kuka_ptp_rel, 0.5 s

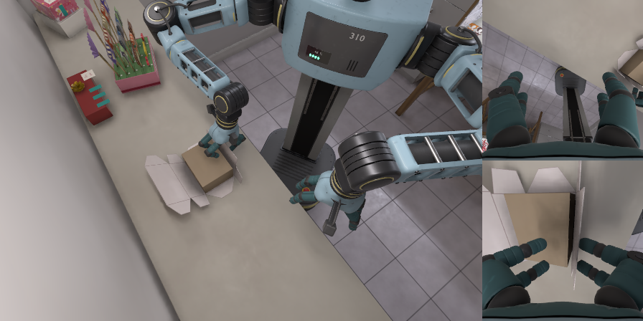R joints 80 60 -92 129 -115 87 100, 412 -214 942, 22 -12 -97, -84 48 -25, 38, tips 19 -27 112, 19 27 112, -19 27 112, -19 -27 112. L joints 106 29 -90 84 -77 99 -35, 509 114 1120, 0 0 -100, 0 -100 0, 112, tips 19 66 131, 19 -66 131, -19 -66 131, -19 66 131. Torso joints 730. Base. Camera 727 29 1680, -38 -21 -90, -44 90 -2

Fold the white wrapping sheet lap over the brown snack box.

R: PTP_REL {A1 0.07, A2 -0.97, A3 -1.86, A4 -10.88, A5 3.91, A6 -5.30, A7 -9.10}
R: GRIP(38.0)
L: PTP_REL {A1 0.07, A2 0.00, A3 0.04, A4 0.02, A5 0.04, A6 0.07, A7 0.04}
